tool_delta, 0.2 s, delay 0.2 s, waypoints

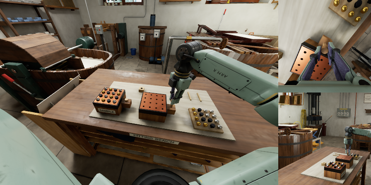R 187 352 365, 0 100 0, 33 0 -94, 20. Base. Camera 485, 0 64 77, 100 0 0

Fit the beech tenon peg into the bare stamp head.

R500500536500500500480 B500501500
